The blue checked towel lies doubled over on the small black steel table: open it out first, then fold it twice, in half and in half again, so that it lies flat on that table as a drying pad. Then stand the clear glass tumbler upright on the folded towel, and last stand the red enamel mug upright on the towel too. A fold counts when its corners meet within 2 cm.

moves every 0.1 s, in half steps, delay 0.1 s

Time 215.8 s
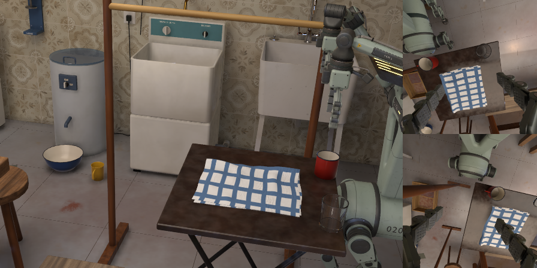C525 R618638692500600500482500402116e657598765 L602639594500600500482500402116e679601567

hold
L501500498
L501502491500498500500
L502504482501496503500
L502506471504492505500
L505510458504490505500
L507516448504488505500
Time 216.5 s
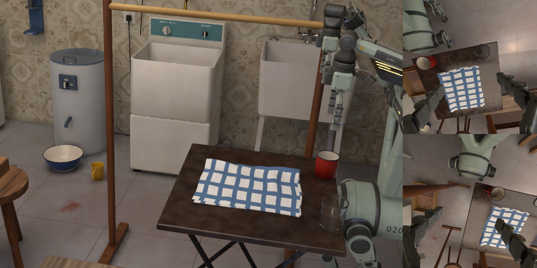C525 R618638692500600500482500402116e657598765 L602640589497600502487502401116e681606562

L505520442506486506500
L506528438507486507500e526544466
L504538437507486507500
L502546440508486505500
L497554444508486505500
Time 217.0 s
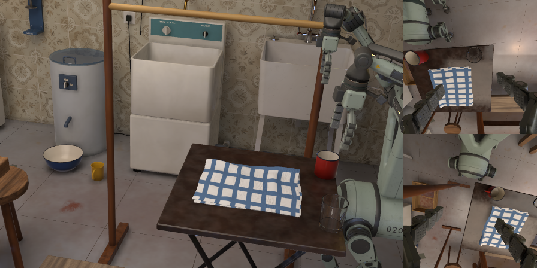C525 R618638692500600500482500402116e657598765 L604648573490599509499509400116e688620552

L491562450508488505500e503576464
L484568462510490504500e493586465
L475572475508492503500e486584473
L468574492507496504500e475582480
L459572505505500503500e465582485
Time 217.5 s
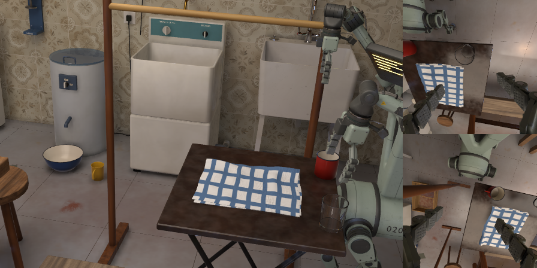C525 R618638692500600500482500402116e657598765 L599666562485597517508518402116e686643544

L451564519503502502500e453572492
L446556534502504504500e443566497
L440546547499508506500
L436534557496510507500
Re498500499 L436524561493510507500e433534517
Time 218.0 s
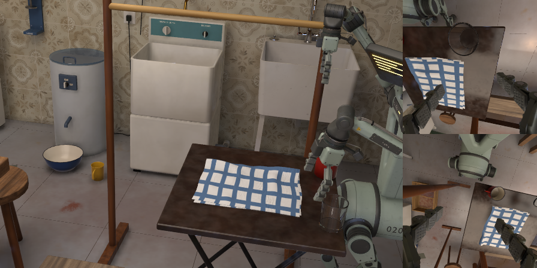C525 R618638692500600500482500402116e657598765 L584682571481596520503521402116e669661545

L437514564492512509500e436518519
L437500571490514513500e431512523
L443494568488512511500e439504523
L451488559490510513500e445496524
L458484556490508513500e453492523
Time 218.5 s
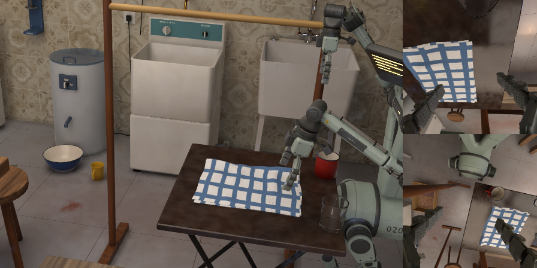C525 R618638692500600500482500402116e657598765 L568683589475596513491511401116e651663551

L464482551489508510500e458490521
L471482543492508509500e465490518
L477484533493506507500e474490515
Re499500502 L482486524493504507500e484490511
L489490517e491494506
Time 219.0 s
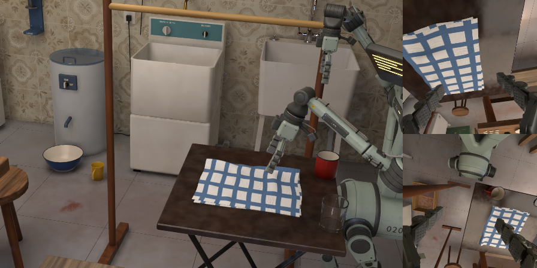C525 R618638692500600500482500402116e657598765 L559678601468594507483502401116e642660557

L496496507499502502500e495496504
L499500502
hold
hold
hold
L492520502500500493460
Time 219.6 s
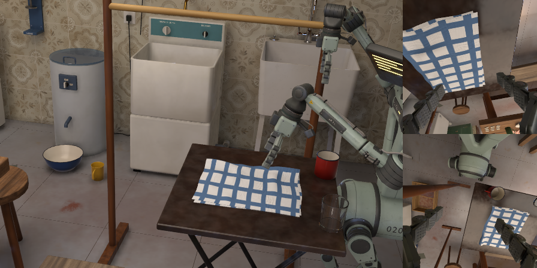C525 R618638692500600500482500402116e657598765 L558677602467594506482500402116e641660557

L482540503496500483460
L472562504494500475460
L468572506495498471500
L467576508495498471500
L468574506494500472460
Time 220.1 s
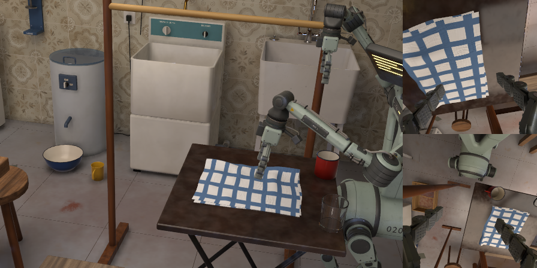C525 R618638692500600500482500402116e657598765 L552692603487599503483501402108e629663567

L477566502496500481468
L487554502496500491500
L496548500
L498540499500500500500
L500524500
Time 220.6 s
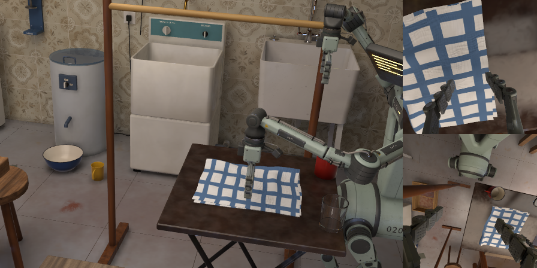C525 R618638692500600500482500402116e657598765 L548708604500600500482500402070e624667573

L500506500
hold
hold
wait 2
L500502500
L500506500
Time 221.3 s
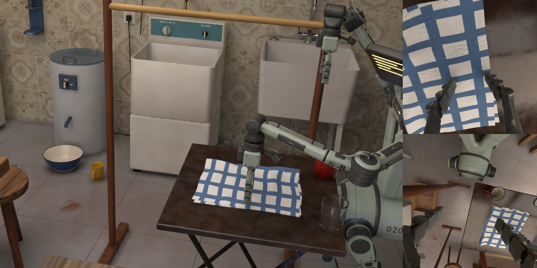C525 R618638692500600500482500402116e657598765 L547710604500600500482500402070e624668572

L500510500
L500510500
L500508500
L500508500
L500508500
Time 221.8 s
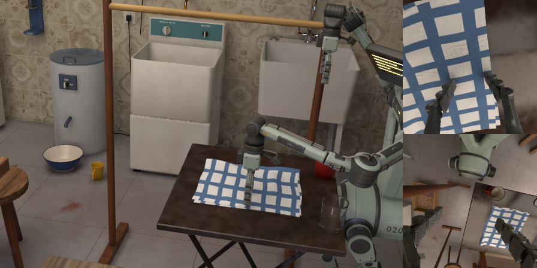C525 R618638692500600500482500402116e657598765 L548712604500600500482500402070e625669572

L500510500
L500510500
L500500500
hold
hold
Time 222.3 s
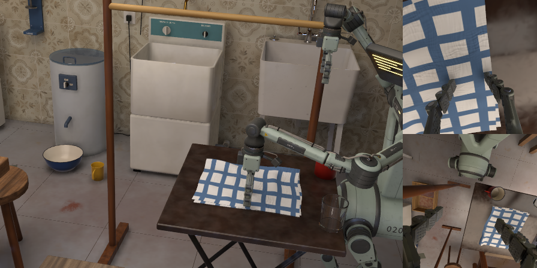C525 R618638692500600500482500402116e657598765 L547713604500600500482500402070e625669572

hold
hold
hold
L495502485
L491502469
L489502458
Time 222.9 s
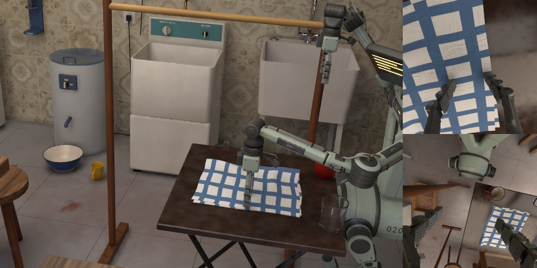C525 R618638692500600500482500402116e657598765 L547713601500600500482500402070e625669572

L488502455
L491502461
L494500472500500500490
L496498488497500501490
L499498502497500501490
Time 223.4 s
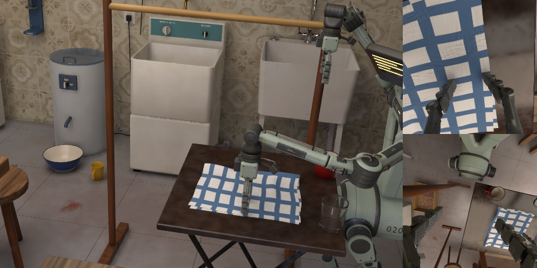C525 R618638692500600500482500402116e657598765 L544713592500600500482500402069e625668572

L502498508500500500500
L502498508502500501490
L500500507500500500472
L500500507500500500460
L502500508
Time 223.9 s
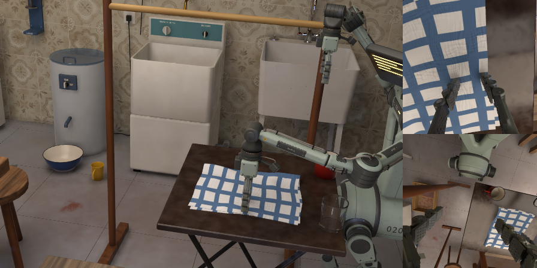C525 R618638692500600500482500402116e657598765 L545713594500600499483499402039e625668572

L502502508
hold
hold
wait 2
L499494502
L500490500501500498490
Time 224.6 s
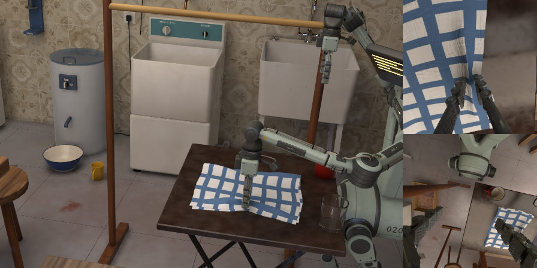C525 R618638692500600500482500402116e657598765 L545712595500600500482500402020e625668572

L500492500500500500490
L500496500500500500480
hold
hold
hold
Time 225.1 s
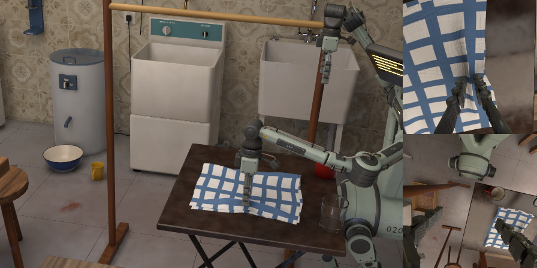C525 R618638692500600500482500402116e657598765 L545711595500600500482500402009e625668572

hold
hold
hold
hold
L500492500
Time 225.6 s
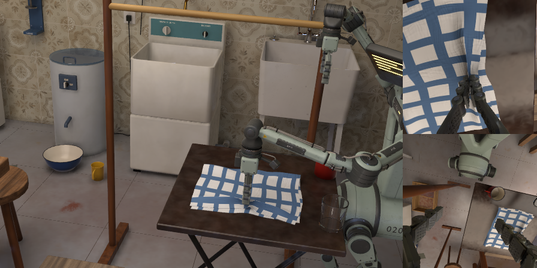C525 R618638692500600500482500402116e657598765 L545711595500600500482500402002e625668572

L501484503
L502472508
L503458514
L502442520
L504434524
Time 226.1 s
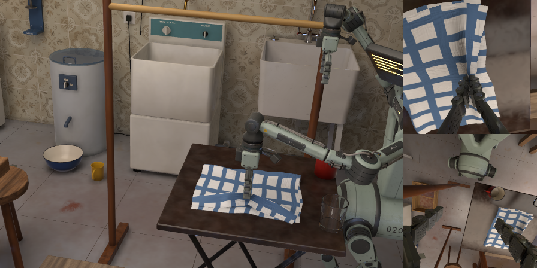C525 R618638692500600500482500402116e657598765 L545703598500600500482500402002e623665574

Re500500500 L504432524e489466514
L503440521e490460513
L502464513e500472504
hold
hold
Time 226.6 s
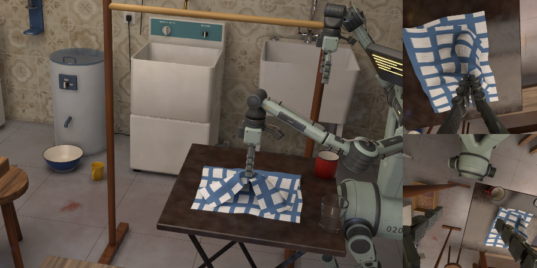C525 R618638692500600500482500402116e657598765 L546689603500600500483500402002e621657576

hold
hold
hold
hold
L504484517e497488505
L507468538e493474512
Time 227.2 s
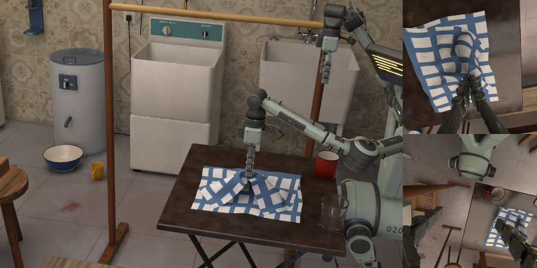C525 R618638692500600500482500402116e657598765 L546689603500600500483500402002e621656576

L508452555e491454518
L511444566e493438522
L513440574e496434526
L516446581e495438530
L514454587e490446539
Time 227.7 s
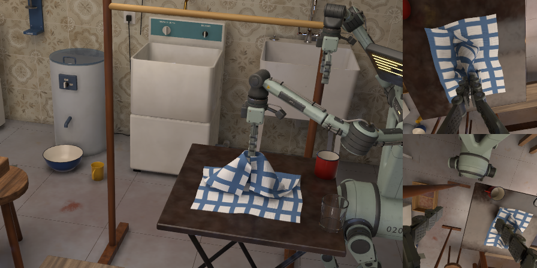C525 R618638692500600500482500402116e657598765 L549675620500600500482500402002e619641583

L515464589e488456542
L517472593e487466544
L518480596
L517490598
L515498597
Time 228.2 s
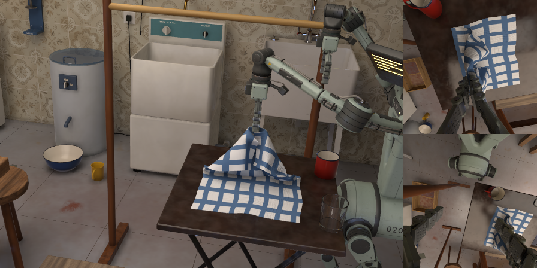C525 R618638692500600500482500402116e657598765 L554667646500600499482499402002e615633596

L517508598
L518516596e485494550
L517526593
L517532590
L514544587
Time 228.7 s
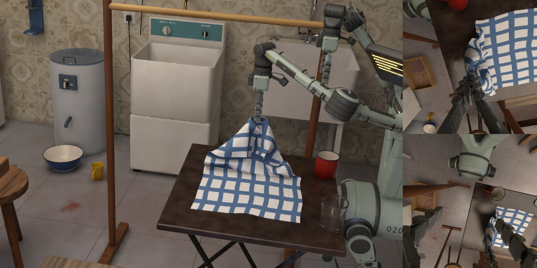C525 R618638692500600500482500402116e657598765 L559671672500600499483499402002e610633611

L512552583
L513562577
L513568570e488526538
L511576558e490528531
L509582550e490534527
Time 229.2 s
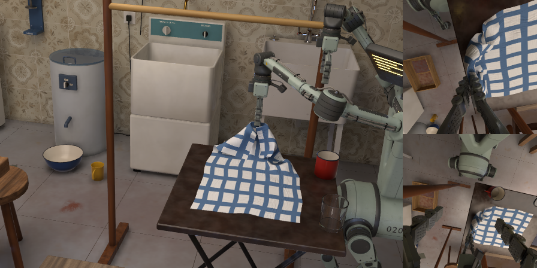C525 R618638692500600500482500402116e657598765 L562688694500600499482500402002e606640623

L507586538e490538520
L505580529
L503564521
L503546514
L502524508
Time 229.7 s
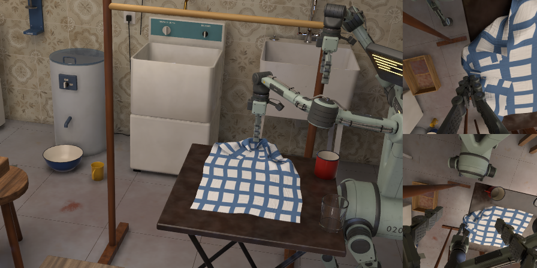C525 R618638692500600500482500402116e657598765 L564708703501600500482500402002e604649628

hold
L498500499
hold
hold
hold
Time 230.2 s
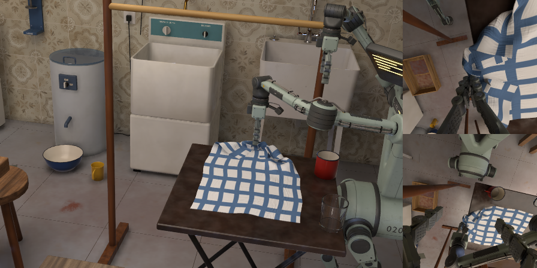C525 R618638692500600500482500402116e657598765 L564710703500600500482500402002e604650628

L500496500500500500540
L500492500500500500540
L500490500500500500540
L500488500500500500540
L500480500500500500540
L500470500500500500533
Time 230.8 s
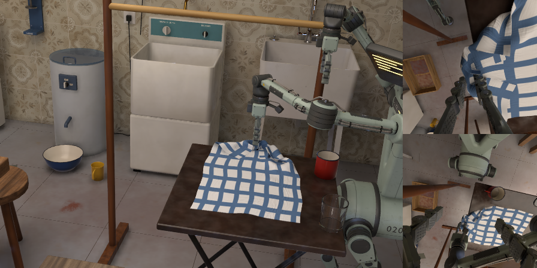C525 R618638692500600500482500402116e657598765 L564708703500600500483500402034e604648628

L499450497
L501436491500502500540
L497442470500512500540
L492458448500522500500
L490478430500530500500
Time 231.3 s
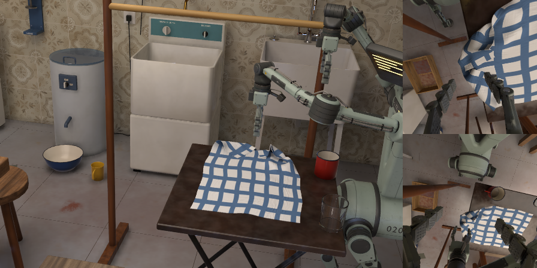C525 R618638692500600500482500402116e657598765 L564694699500600500476500403083e605643623

L489490420500534500500
L490496418498534499500
L490494418498534499500e513502437
L490494418500534500500e515500438
L488494417500532500500e518500441
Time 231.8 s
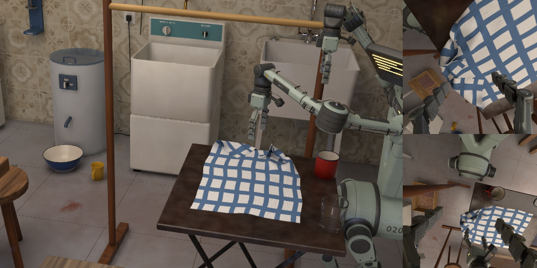C525 R618638692500600500482500402116e656598765 L561691677500600500447500415100e608644605

L488496417498532499500
L490496418498534499500
L490494418498534499500
L489494415500534500500
L488496417500534500500e526502450
